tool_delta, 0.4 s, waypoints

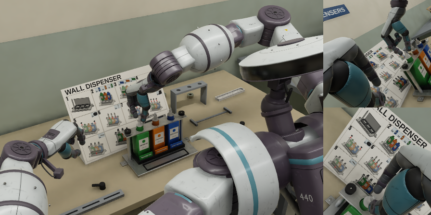R -95 675 1057, -1 100 0, -71 -1 70, 6, tips 21 39 153, 24 77 155, 9 55 79. L -273 657 854, 19 81 55, -27 58 -77, 4, tips 21 -41 153, 24 -76 155, 8 -54 93. Base. Camera 1671, -1 52 85, 100 2 0

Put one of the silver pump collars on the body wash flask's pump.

R462512432500500491520t500487500i498513500m499500513 L500500500500500500501t500499500i500500500m500500500 B500500500
